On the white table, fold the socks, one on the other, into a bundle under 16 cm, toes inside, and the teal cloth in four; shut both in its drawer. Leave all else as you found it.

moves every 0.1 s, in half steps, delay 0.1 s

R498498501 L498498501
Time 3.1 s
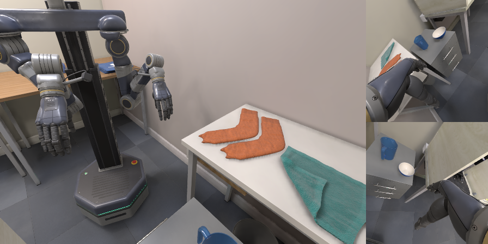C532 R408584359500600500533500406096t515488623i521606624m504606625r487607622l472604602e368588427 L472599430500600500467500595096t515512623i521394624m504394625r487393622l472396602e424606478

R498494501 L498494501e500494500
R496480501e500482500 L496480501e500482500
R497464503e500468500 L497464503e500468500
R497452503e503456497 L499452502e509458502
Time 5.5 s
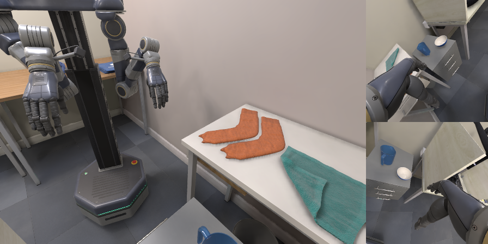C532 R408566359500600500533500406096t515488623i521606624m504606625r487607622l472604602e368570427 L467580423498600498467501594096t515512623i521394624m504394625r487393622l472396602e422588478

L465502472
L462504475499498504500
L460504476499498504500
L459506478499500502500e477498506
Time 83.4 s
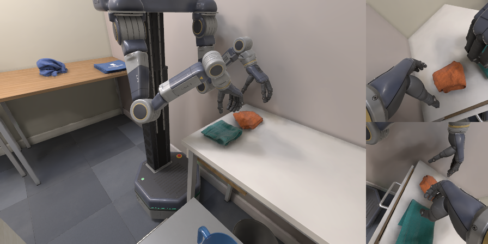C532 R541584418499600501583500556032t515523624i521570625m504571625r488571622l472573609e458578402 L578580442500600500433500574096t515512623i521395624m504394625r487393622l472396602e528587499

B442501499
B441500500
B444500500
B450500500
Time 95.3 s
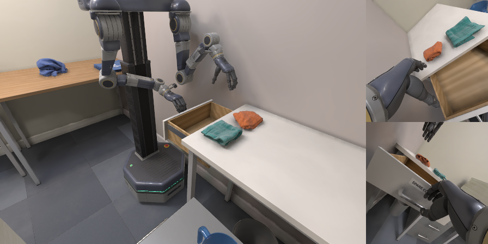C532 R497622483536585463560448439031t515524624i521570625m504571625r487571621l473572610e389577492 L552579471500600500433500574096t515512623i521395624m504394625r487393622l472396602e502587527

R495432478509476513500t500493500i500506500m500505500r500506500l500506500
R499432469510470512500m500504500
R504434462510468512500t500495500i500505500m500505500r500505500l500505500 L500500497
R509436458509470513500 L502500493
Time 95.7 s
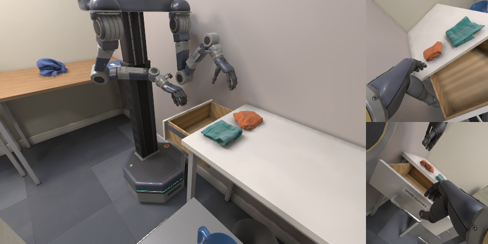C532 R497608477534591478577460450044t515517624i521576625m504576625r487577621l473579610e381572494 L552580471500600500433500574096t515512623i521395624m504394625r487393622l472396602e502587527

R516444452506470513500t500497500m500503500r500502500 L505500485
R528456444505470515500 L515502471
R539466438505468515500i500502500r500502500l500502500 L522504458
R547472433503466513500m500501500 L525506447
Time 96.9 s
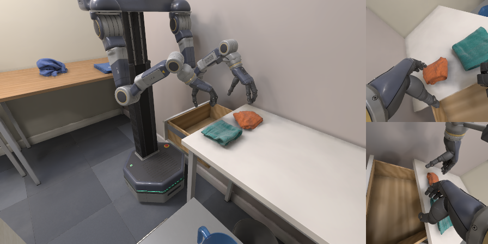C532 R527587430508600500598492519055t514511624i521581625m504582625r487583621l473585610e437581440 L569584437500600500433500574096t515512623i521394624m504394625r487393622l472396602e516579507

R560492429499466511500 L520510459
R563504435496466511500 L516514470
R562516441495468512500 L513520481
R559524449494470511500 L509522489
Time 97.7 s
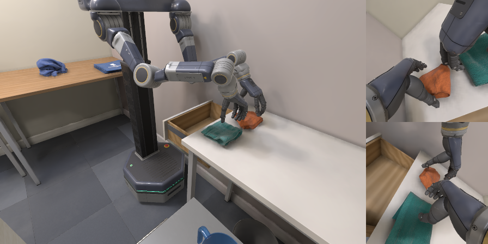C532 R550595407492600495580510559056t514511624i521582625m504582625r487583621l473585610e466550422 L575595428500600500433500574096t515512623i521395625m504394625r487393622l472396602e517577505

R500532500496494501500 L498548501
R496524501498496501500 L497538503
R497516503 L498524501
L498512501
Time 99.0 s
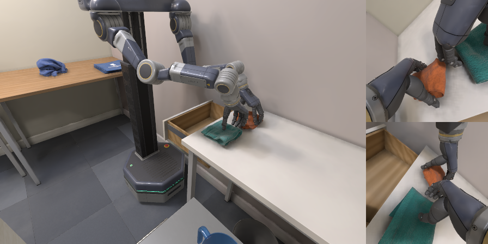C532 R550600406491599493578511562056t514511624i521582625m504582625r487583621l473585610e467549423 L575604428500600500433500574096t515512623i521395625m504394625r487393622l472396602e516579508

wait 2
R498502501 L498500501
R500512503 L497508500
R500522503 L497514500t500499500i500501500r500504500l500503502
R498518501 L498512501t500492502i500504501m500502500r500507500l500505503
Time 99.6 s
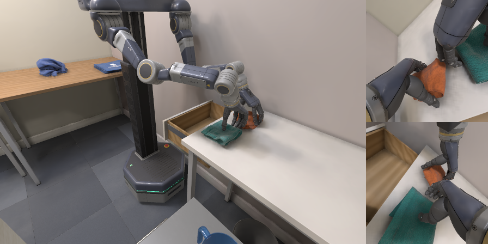C532 R551602406491599493578511562056t514511624i521582625m504582625r487583621l473585610e468549424 L575605428500600500433500574096t515512623i521395625m504394625r487393622l472396602e515579508

R497508503 L498506501t500484503i500509502m500507500r500507500l500505503
R497504503 L497506503t500486503r500506500l500504502
Rt501501500 Lt500494501l500503502
R497502500 Lt500508499i500497499m500499500r500504500l500503501
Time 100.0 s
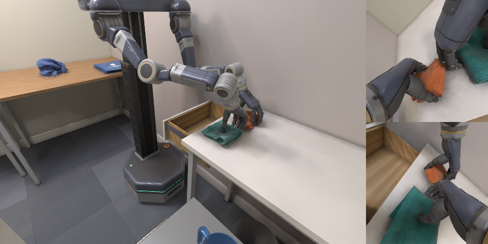C532 R551604406491599493578511562056t514511624i521582625m504582625r487583621l473585610e468549424 L575606427501600499433502574081t515498626i521405627m504400625r487402622l472402606e515579509

Li500497499r500502500
R496504501 L498510504i500496499r500499500l500498499
Rt500506500i500495500m500495500r500495500l500497500 Lt500498499i500496498m500505500r500505500l500505502
R498504501500500500500 L498508504m500505500l500506502
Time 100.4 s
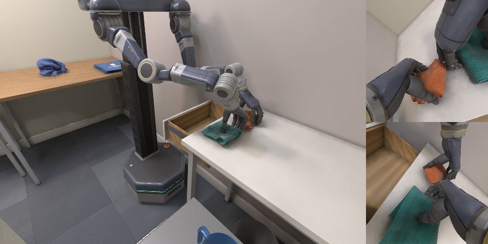C532 R551605406491599493578511562056t515511624i521582625m504582625r487583621l473585610e468549424 L575606427501600498433502574090t515507625i521405627m504399625r487404622l473407608e515579509

Ri500495500m500495500r500495500l499497500 Lt500496500m500505500
R498502501i500495500m500495500r500495500l499497500 Lt500496500m500505500r500505500l500504500
Ri500495500m500495500r500495500l500497500 Lt500495500r500505500l500503500
R497504503t500505500i500495500m500495500r500495500l500497500 Lm500505500r500505500l500503500
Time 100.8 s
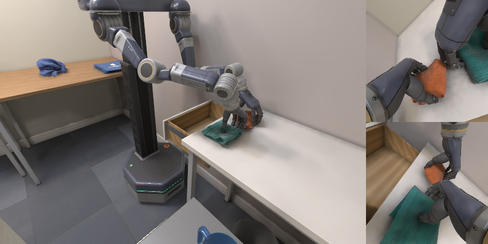C532 R550605406491599493578512562047t515513624i521574625m504575626r487576621l472580610e468549424 L575606427501600498433502574081t515501625i520405627m504405625r487410621l473414610e515579509

Rt500501500i500495500m500495500r500495500l500497500 Lt500496500i501492498m500505500r500505500l500504500
R498506501i500495500m500495500r500495500l500497500 Lt500495500m500505500r500505500
Ri500495500m500495500r500495500l500497500 Lm500505500r500505500l500503500
Ri500495500m500494500r500495500l500496500 L497508503t499495500i500497499m500505500r500505500l500503500
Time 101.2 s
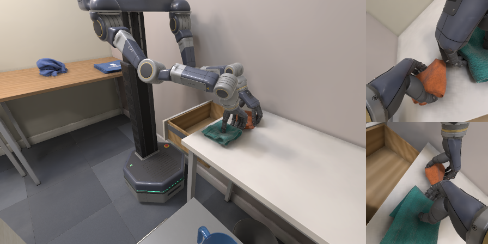C532 R551605406491599492578512562041t515512624i521568625m504569626r487569621l473576610e468548424 L575606428501600499433502574079t516497624i521398626m504408625r487416621l473419610e515579509

R497504503i500495500m500494500r500495500 Lt499495500m500505500r500505500l500503500
Ri500495500m500494500r500495500l500496500 Lt499495500m500505501r500505500l500503500
Ri500495500m500494500r500495500l500496500 Lt500495500m500505501r500505500l500503500
Ri500495500m500494500r500495500l500496500 Lt500495500m500505500r500505500l500503500
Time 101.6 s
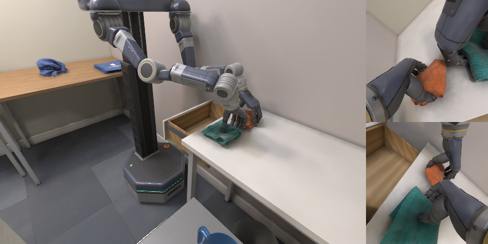C532 R551605406491599492578512562035t514512624i521562625m504562626r487563621l473572610e468549424 L575606427501600499433501574074t515494624i521398625m504412625r487421622l473422610e515579508

Ri500495500m500494499r500495500l500495500 Lt500495500m500505500r500505500l500504500
R497506503i500495500m500494499r500495500l500495500 Lt500495500m500505500r500505500
Ri500494500m500494500r500495500l500494500 Lt500494500m500505500r500505500l500504500
R497506500i500494500r500495500l500494500 Lr500505500l500504500
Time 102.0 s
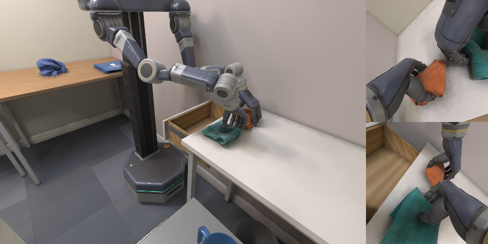C532 R551605406491599492578512562029t514511624i521556626m504554625r487557622l472566610e468549424 L575606427501600499433501574070t515492624i521398625m503417625r487426622l472426610e515579508

Rt501502500i500494499m500495500r500495500l500494500 Lt500494500m500504500r500505500l500504500
Ri500493499m500494500r500495500l500494500 Lm500504500r500506500l500505500
Rt501510500i499497499m500499499r500494500l500489500 Lt500499501m500504501r500506500l500505500
Rt501518499i499494498m500498498l500490499 Lm501504501r500506500l500506500
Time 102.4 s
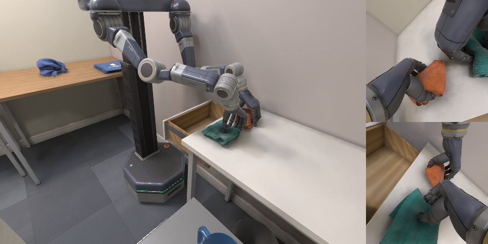C532 R551605406491599492578512562023t515512624i522550625m504549626r487552622l472559610e468548424 L575606428500600499433501574066t515490624i521398625m503421624r487431622l472431610e515579508

R496508501t501525497i499491497m501496498 Lm501504501r500506500l500506500
Rt501525496i499491496m501495498 Lt500500499m500505500r500507499l500506500
R498506504t502523495i499491496m500494498 L498508504t500501499m500505500r500507499l500506500
Rt502523495i498491496m500494498 Lm500505500r500507499l500506500
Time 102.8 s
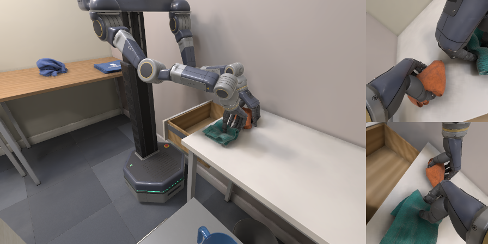C532 R550605406491599492578512562014t515518624i521547624m505548625r487547622l472549609e468548424 L575606427500600499433501574063t515490625i521398625m504426625r487438622l472439610e515579508

Lr500506500l500506500
Rt502523495 Lm500504501r501506500l501506499
Lm500503501r501506500l501506499
Rt502524495 Lm500504501r500506499l500505500
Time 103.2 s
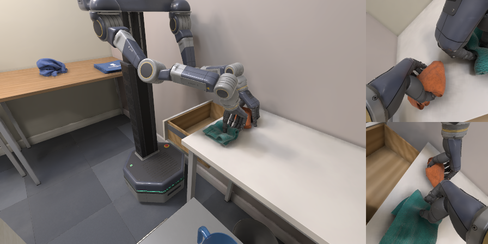C532 R551605406491599492578512562012t515520624i520546624m504547625r487547622l472549609e468549424 L575606427501600499433501574061t515491624i521398625m504432625r487445622l472446609e515579508

L497508503m500504500r500506499l500503500
R498506504 Lm500504500r500505499
L498508504m500504501
Lm500503501
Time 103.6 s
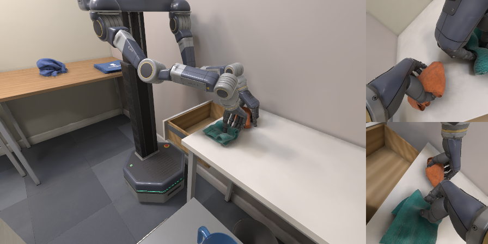C532 R551605406491599492578512562011t514521624i520547624m504547626r487547622l472549609e468549424 L575606427501600499433501574059t515491624i521398625m504438624r487451622l472451609e515579508

Lm500503501
Lm500504501
Lm500504501r500501500
R497504503 Lm500504501
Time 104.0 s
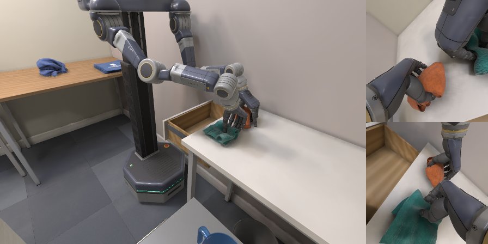C532 R551605406491599492578512562011t514521624i520547624m504547626r487547622l472549609e468549424 L575606427501600499433501574056t515492624i521398625m504443625r487452621l472451609e515579508

Lm500504500
R498506504 Lm500504500
Lm500504501
Lm500503501
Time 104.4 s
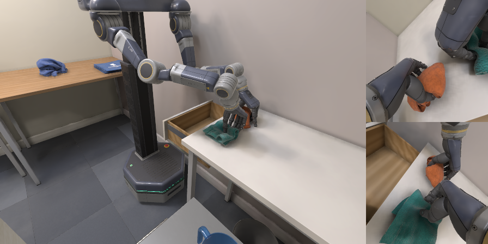C532 R551605406491599492578512562011t515521624i520547625m504547626r487547622l472549609e468549424 L575606427501600499433501574054t515492624i521398625m504448624r487453622l472451609e515579508

Lm500501501
Lt500487500i500502501m500499500r500475500l498482501
R497506503 Lt501480499i500506502m500501499l500474500
Lt501476497i500509502m500503498l501479500
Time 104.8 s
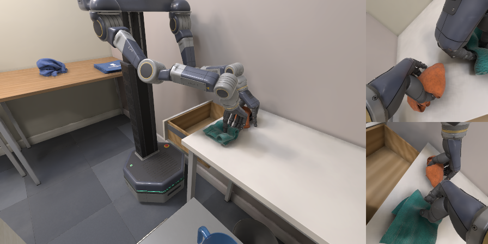C532 R551605406491599492578512562011t514521624i520547625m504547626r487547622l472549609e468549424 L575606428501600499433501574049t515488624i521399626m504450624r487440622l471442610e515579508

Lt501479497i500508502m500505499r501495500l502492499
L500506500t501485497i500506500m500506499r500502500l501500500
Ll500502500
Lt501490498i500505500m501506499r500503500l500503500
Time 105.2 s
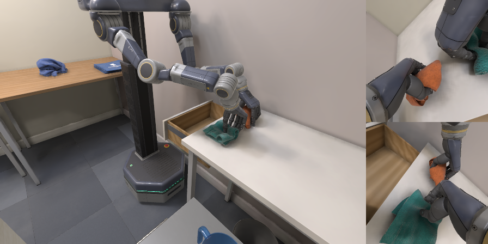C532 R551605406491599492578512562011t514521624i520547625m504547626r487547622l472549609e468549424 L575606427501600499433501574028t516472623i521408628m504452625r487430622l473428609e515579508

Li500504499m501506498r500503500l500503500
L498508504t500489498
Lr500502500l500502500
R497504503 L498506504t500487497i500502500r500502500l500503500
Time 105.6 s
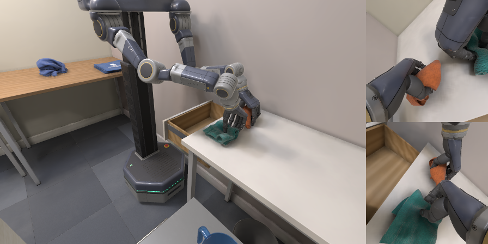C532 R550605406491599492578512562011t514521624i520547625m504547626r487547622l472549609e468549424 L575606427501600499433501574025t516472623i521413626m504452625r487434622l473431609e515579508

R497494503 L498500504r500503500
R496478501 L498490504i500502500l500502500
R493450498 L498474501t500488497m501507497
R489426496 L497456503500500500500t500488497i500502500r500501500l500501500
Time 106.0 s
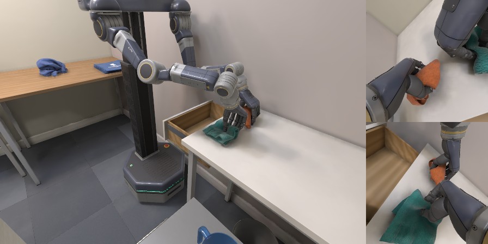C532 R550601406491599493578512562010t515523624i520548625m504548626r487547622l472549609e467549423 L575605428500600500433500574022t517469623i521415627m503450626r487436622l472434609e516579508

R479416500502500496500 L492450515r500501500l500502500
R468416506505498496500 L488452529r500502500
R452422518508498493500 L479456550t499489497
R440432528509498489500 L469464569i500501500l500501500
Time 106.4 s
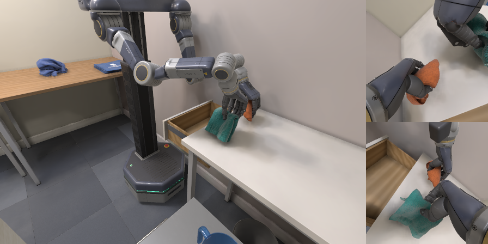C532 R545583406494600495577508563010t515523624i520548625m504548626r487547622l472549609e462552420 L574594432500600500433501574020t517468623i521416627m503449627r487438622l472436609e515580509

R429454543509496489500 L459478578i500501499r500501500
R426474556509496492500 L447492580t499489496l500501500
R426496567508496493500 L439504579t499488496i500501499r500501500l500501500
R425512572508496493500 L436514576t499487496i500502500r500502500l500502500
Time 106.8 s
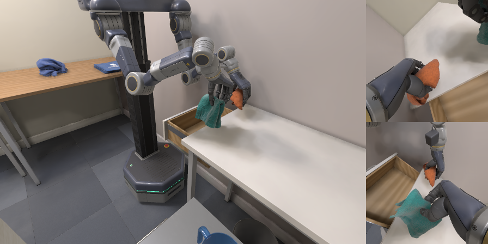C532 R530575417502600501576498565010t515524624i520549625m504549626r487547622l472549609e450565424 L564591449501600499433501574018t517467623i521418626m503449627r487439622l472437609e507585521

R428518573507498496500 L435518572
R434518567506498498500 L440516565l500502500
R449514552505496496500 L455512549i500501500r500501500
R468508533 L469508532i500501500r500501500
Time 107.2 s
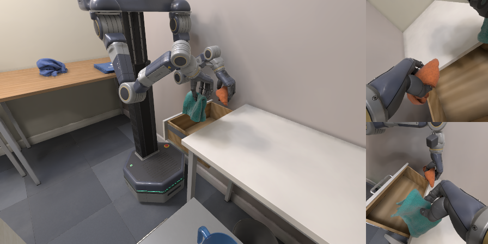C532 R515578432506600505575492566010t515524624i520549625m504549627r487547622l472549609e440577434 L551594464500600499433501574016t517465623i521419626m503448628r487441622l472439609e495588536

R485504516 L485504516
Li500501500
Lt499488496
hold
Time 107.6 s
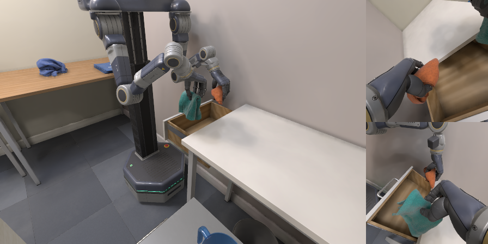C532 R513579435506600506574491567010t515524624i520549625m504549627r487547622l472549609e438578435 L548595467500600500433500574016t517465623i521420626m503448628r487442622l472440609e494588538

L498500501l500501500
Lr500501500
R500500503
hold
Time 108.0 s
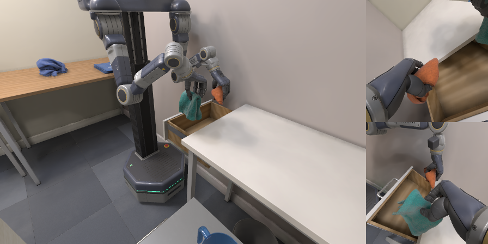C532 R513579435506600506574491567010t515524624i520549625m504549627r487547622l472549609e438578435 L548595467500600500433500574016t518465623i521420626m503448628r487442622l472441609e494588538

hold
hold
hold
hold
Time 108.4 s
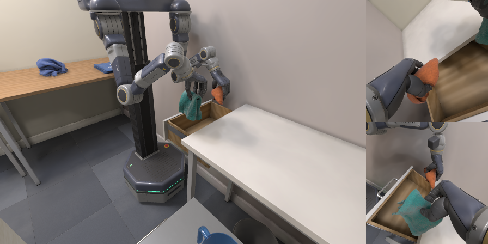C532 R513579435506600506574491567010t515524624i520549625m504549627r487547622l472549609e438578435 L548595467500600500433500574016t518465623i521420626m503448628r487443622l472441609e494588538

hold
hold
hold
hold
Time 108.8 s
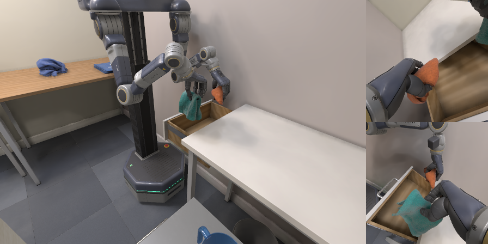C532 R513579435506600506574491567010t515524624i520549625m504549627r487547622l472549609e438578435 L548595467500600500433500574016t518465623i521420626m503448628r487443622l472441609e494588538

hold
hold
hold
hold
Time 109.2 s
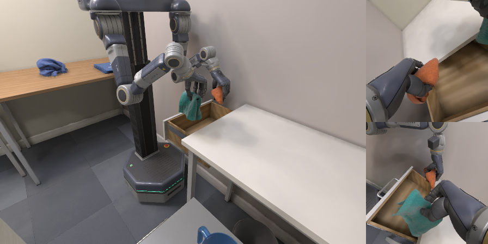C532 R513579435506600506574491567010t515524624i520549625m504549627r487547622l472549609e438578435 L548595467500600500433500574016t518465623i521420626m503448628r487443622l472441609e494588538

hold
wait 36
R498516501 L497504500
R497536500 L497512500
R494560500498500501500 L496522498
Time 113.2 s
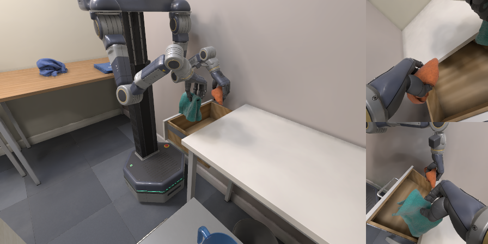C532 R513583435506600506574491567010t515524624i520549625m504549627r487547622l472549609e437579437 L548596467500600500433500574016t518465623i521420626m503448628r487443622l472441609e493588539

R493580498497500503500 L495532497
R489594494495500504500 L495544497
R484598487495500504500 L496556498
R481596484494500505500 L497564500
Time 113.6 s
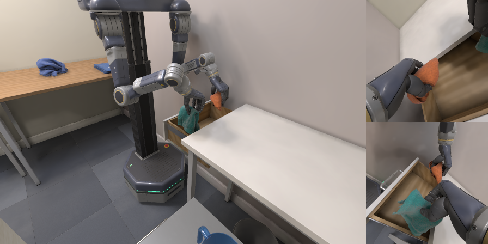C532 R511600433504600504574495567010t515524624i520549625m504549627r487547622l472549609e432582442 L547604466500600500433500574015t518465623i521420626m503448628r487443622l472441609e491588542

R485590489494500505500 L498570501
R502580506494500505500 L498572501
R521572524494500505500 L498570501
R538564538494500505500 L500568503
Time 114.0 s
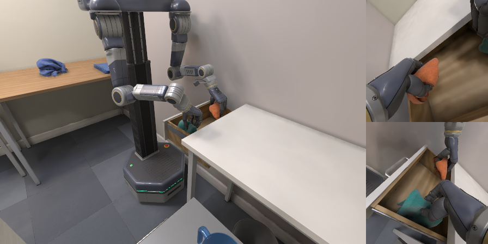C532 R511622433499600499574501567010t515524624i520549625m504549626r487547622l472549609e428585447 L547622466500600500433500574015t518465623i521420626m503448628r487443622l472441609e486587548

R549556548494500505500t501519496 L500564503
R552544548495502504500t501519497i501493497m501496497r500502500l500502501 L500558503
R549536545495502504500t500515499i502505501m500505499r500508500l500506501 L498550501i500501500
R539526535497500503500t500511500i501511502m500509499r500510500l500509500 L498538501t499492498i500505500m501505496r500498500l500498500
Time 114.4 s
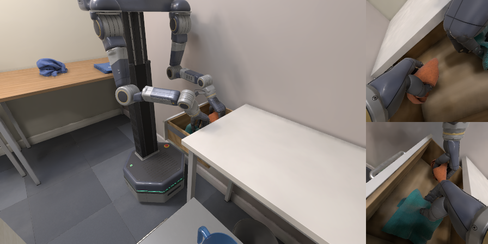C532 R522633443494600496574507567011t516526625i521552626m504552627r487550622l472552610e434583446 L547636466500600500433500574015t518465623i521420626m503448628r487443622l472441609e485586550

R526516527i500508499m500508498r500510500l500510500 L498526501t498502501i500508500m500491500r500493500l500493500
R514506517499500498500t499505499i499509499m500507498r500508500 L498512501t497512502i501507500m501486499r500491500l501490500
R507500508t499506498i499503497m500503498r500504500l500505500 Lt497509501i501509499m501486499r500492500
Rt499500498i499506498m500506499r500506500l500507500 L497498500t498517500i500498499m501482497r500487500l501489500
